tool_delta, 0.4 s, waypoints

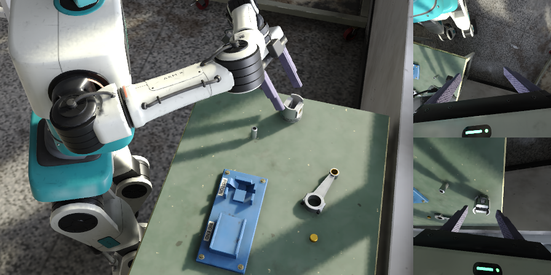R 209 1012 904, 48 82 -32, 55 0 83, 84. L -8 808 1135, 0 100 0, -17 0 99, 128. Base. Camera 1082, 0 80 60, 100 0 0

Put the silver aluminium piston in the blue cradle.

R515498544499501500500 L500500500 B500500500
